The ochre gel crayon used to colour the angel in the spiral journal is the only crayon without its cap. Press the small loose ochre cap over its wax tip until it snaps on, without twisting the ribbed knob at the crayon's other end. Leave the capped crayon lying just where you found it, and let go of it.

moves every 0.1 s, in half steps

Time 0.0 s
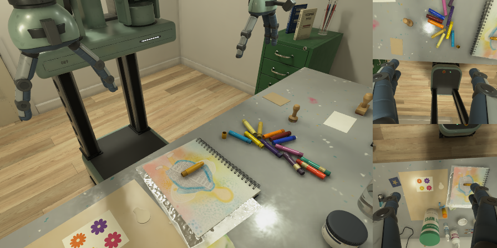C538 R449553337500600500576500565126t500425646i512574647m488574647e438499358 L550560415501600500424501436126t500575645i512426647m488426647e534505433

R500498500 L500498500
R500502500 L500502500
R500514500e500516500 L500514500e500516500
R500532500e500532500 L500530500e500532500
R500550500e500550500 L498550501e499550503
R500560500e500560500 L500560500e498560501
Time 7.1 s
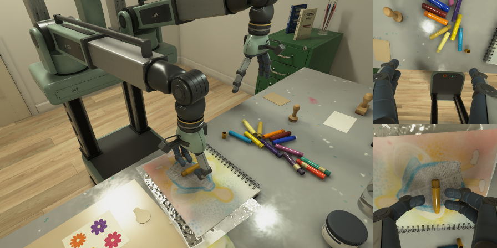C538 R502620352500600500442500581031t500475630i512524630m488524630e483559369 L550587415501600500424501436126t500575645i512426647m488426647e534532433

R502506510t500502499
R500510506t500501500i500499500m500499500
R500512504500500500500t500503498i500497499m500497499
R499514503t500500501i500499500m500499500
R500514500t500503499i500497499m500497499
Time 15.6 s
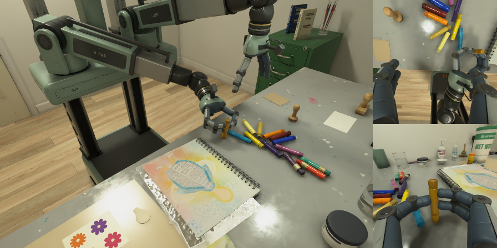C538 R530615389534520408406499465008t500486628i512511630m488511630e486595448 L550587415501600500424501436126t500575645i512426647m488426647e534532433

R498506505475500491500
R496506506470500490500
R498504507473500491500
R498502505483500494500
hold
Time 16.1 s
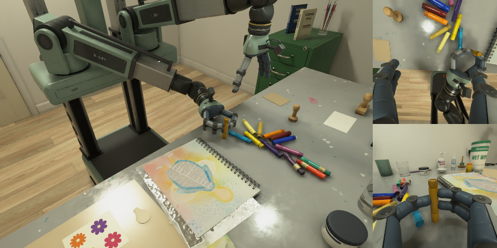C538 R529616390534503406406499466008t500486628i512511630m488511630e486604450 L550587415501600500424501436126t500575645i512426647m488426647e534532433

hold
Rt500521486
hold
hold
R500504500
R500508500
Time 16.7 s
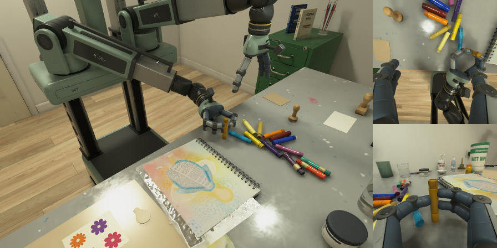C538 R529616390534501406406499466008t500486628i512511630m488511630e485605450 L550587415501600500424501436126t500575645i512426647m488426647e534532433

R500512500
R499514498
R501518497
R501522497
R501524497t500522483i500480487
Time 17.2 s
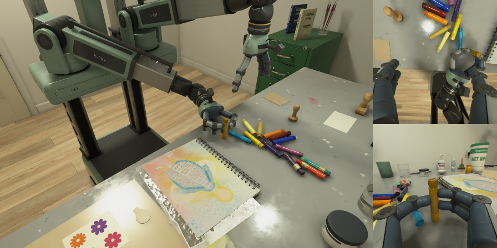C538 R529616390534501406406500466008t500486628i512511630m488511630e486606450 L550587415501600500424501436126t500575645i512426647m488426647e534532433

R499528498
hold
R501526497
hold
hold
R501504497
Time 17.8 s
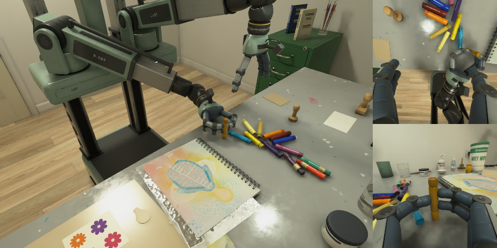C538 R529617390534501406406500466008t500486628i512511630m488511630e486607450 L550587415501600500424501436126t500575645i512426647m488426647e534532433

R500484496503500501500
R500466494510506498500
R497454493519512495500
R494448490529520491500
R487456484536524488500
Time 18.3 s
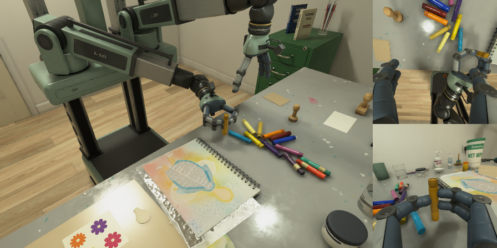C538 R529611388528510405404505472008t500486628i512511630m488511630e487598450 L550587415501600500424501436126t500575645i512426647m488426647e534532432

R484462476540526487500
R480468471542526486500
R477474468542526488500
R473478465542526488500
R473482463542526488500
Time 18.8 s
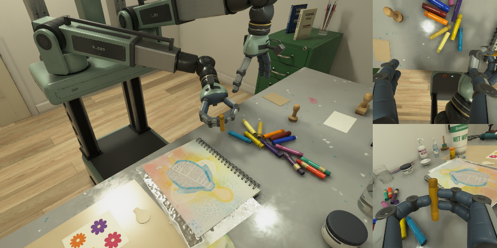C538 R524606383513535407402519493008t500486628i512511630m488511630e492581445 L550587415501600500424501436126t500575645i512426647m488426647e534532433

R472484462542526488500
R471486460542528486500
R471488460542528486500
R473490459539528485500
R473492459539528485500
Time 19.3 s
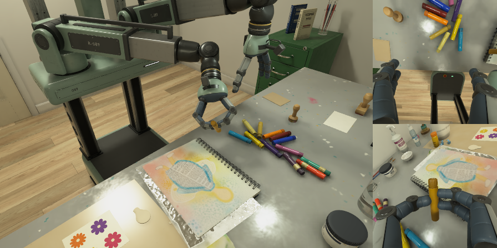C538 R518604375501559420405527518008t500486628i512511630m488511630e493568433 L550587415501600500424501436126t500575645i512426647m488426647e534532433

R471496460539528485500
R471496460538528483500
R471498460539528485500
R471500460539530485500
R471502460542528486500
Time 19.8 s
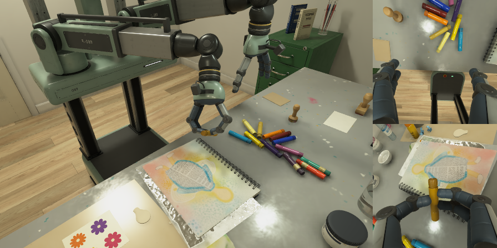C538 R513605368495579438414528543008t500486628i512511630m488511630e493558417 L550587415501600500424501436126t500575645i512426647m488426647e534532433

R471504460542528486500
R471508460542528486500
R471510460542528486500
R471514460542526488500
R472516462542524488500
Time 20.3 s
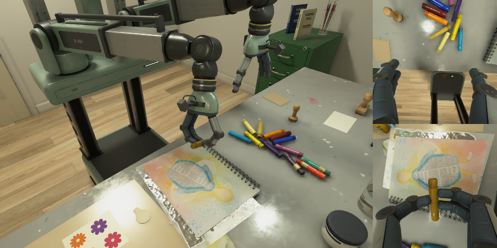C538 R507607360493593465427520565008t500486628i512511630m488511630e491552398 L550587415501600500424501436126t500575645i512426647m488426647e534532433

R475520463542524488500
R475524465544522487500
R477530468542520488500
R480536471541518488500
R485544478531514490500
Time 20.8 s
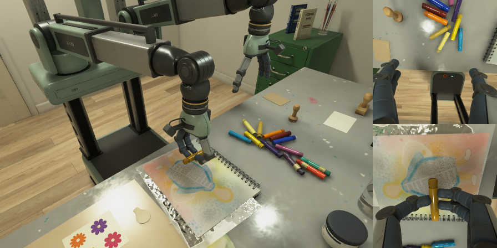C538 R503613354498600493438504578008t500486628i512511630m488511630e486553377 L550587415501600500424501436126t500575645i512426647m488426647e534532433

R490550485521510494500
R493548492
R497540497
R497530499
R500522500
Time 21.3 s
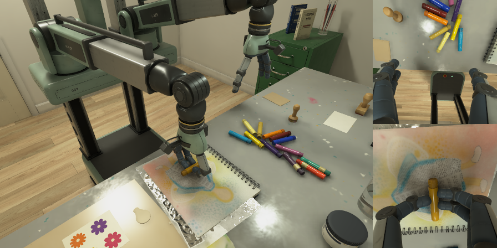C538 R502622353500600500441500580008t500486628i512511630m488511630e484560370 L550587415501600500424501436126t500575645i512426647m488426647e534532433

R500512500
hold
hold
R500498500
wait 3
Rt500519487i500483490m500483490
Rt500509495i500492496m500492496
Rt500499500i500501500m500501500
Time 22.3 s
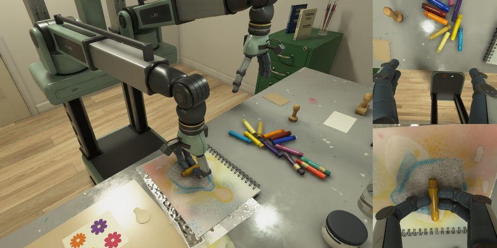C538 R502622353500600500441500580008t500486629i512511630m488511630e484561370 L550587415501600500424501436126t500575645i512426647m488426647e534532433

Rt500497500i500502500m500503500
Rt500496500i500504500m500504500
Rt500495500i500507500m500506500
Rt500495500m500506500
Rt500498500i500504500m500503500
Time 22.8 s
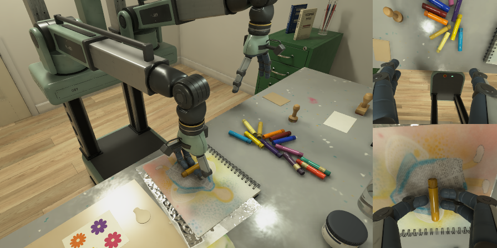C538 R502623353500600500441500580021t500480629i512518631m488517630e484561370 L550587415501600500424501436126t500575645i512426647m488426647e534532433

Rt500499501i500503500m500503500
Rt500488502i500514500m500514500
R498496501t500485506i500516505m500517505
R498488501t500487505
R498476501t500492503
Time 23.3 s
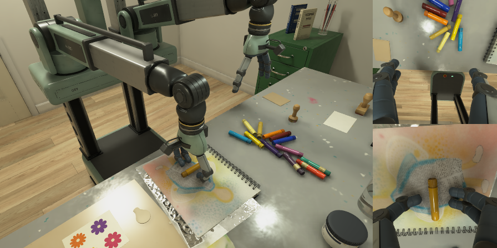C538 R502622353500600500441500580048t500467633i512533634m488533634e484561370 L550587415501600500424501436126t500575645i512426647m488426647e534532433

R500460500t500495501i500503501
R500440500
R500418500t500499500
R500404500t500501500
R500400500t500501500
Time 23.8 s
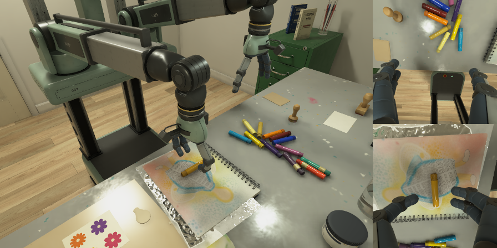C538 R502611353500600500441500580055t500463634i512536635m488535635e484551370 L550587415501600500424501436126t500575645i512426647m488426647e534532432

R498408501
R498426501
R498444501
R500464500
hold
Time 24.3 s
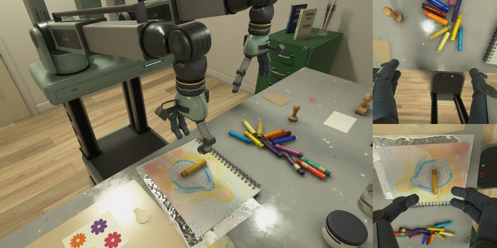C538 R502597353500600500441500580055t500463634i512536635m488535635e484539370 L550587415501600500424501436126t500575645i512426647m488426647e534532433

hold
hold
hold
hold
hold
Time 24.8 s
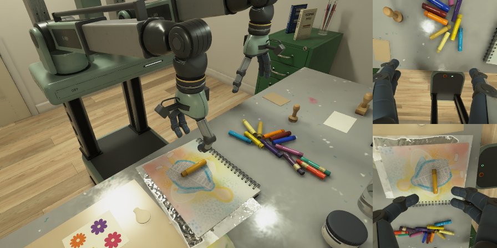C538 R502596353500600500441500580055t500463634i512536635m488535635e484539370 L550587415501600500424501436126t500575645i512426647m488426647e534532433

hold
hold
hold
hold
hold
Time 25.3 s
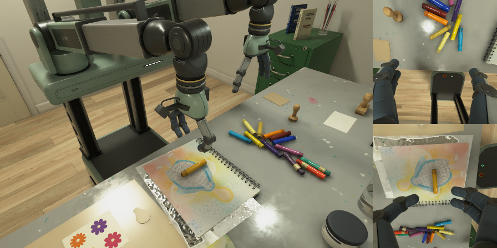C538 R502596353500600500441500580055t500463634i512536635m488535635e484539370 L550587415501600500424501436126t500575645i512426647m488426647e534532433

done
